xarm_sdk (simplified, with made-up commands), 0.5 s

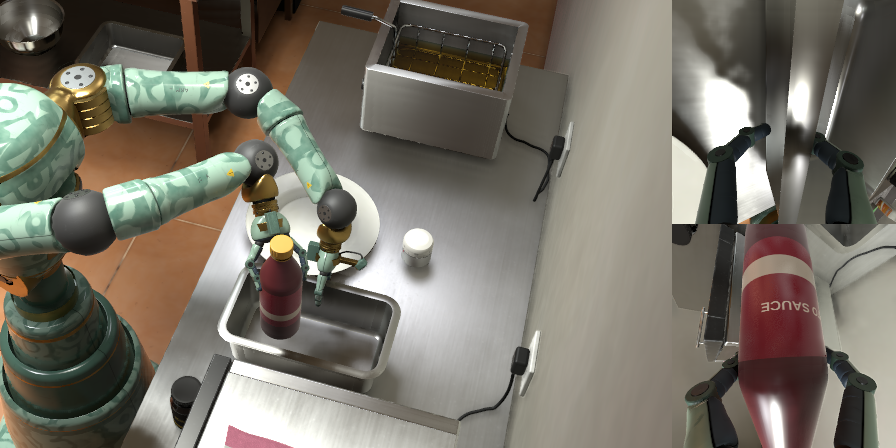R 510 21 300, 56 -52 -64, 68 73 0, 53, tips 0 -33 96, 0 31 97. L 505 168 63, 9 -42 -90, 19 -88 43, 20, tips 0 16 96, 0 -15 96. Camera 885 -629 1365, -26 57 -78, 88 47 5
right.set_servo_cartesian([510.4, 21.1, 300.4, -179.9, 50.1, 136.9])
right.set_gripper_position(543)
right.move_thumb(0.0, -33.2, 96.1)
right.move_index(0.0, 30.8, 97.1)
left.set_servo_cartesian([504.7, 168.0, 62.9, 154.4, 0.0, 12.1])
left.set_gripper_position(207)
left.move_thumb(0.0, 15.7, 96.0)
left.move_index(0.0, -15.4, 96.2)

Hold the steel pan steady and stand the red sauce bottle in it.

right.set_servo_cartesian([501.5, 34.8, 290.7, -180.0, 49.9, 150.8])
right.set_gripper_position(392)
right.move_thumb(0.0, -7.3, 90.8)
right.move_index(0.0, -8.3, 82.2)
left.set_servo_cartesian([504.7, 168.0, 63.0, 154.4, 0.0, 12.1])
left.set_gripper_position(61)
left.move_thumb(0.0, 8.0, 96.0)
left.move_index(0.0, -8.2, 96.2)
